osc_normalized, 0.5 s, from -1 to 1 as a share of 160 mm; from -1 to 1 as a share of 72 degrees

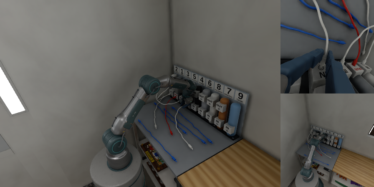R 692 171 69, 5 40 -91, 0 91 41, 12. Base. Camera -55 -765 867, 33 82 -48, 89 -43 -13

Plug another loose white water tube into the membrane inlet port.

[0.020, -0.003, 0.000, -0.002, -0.001, 0.000, 0.58, 0.000, 0.000, 0.000]
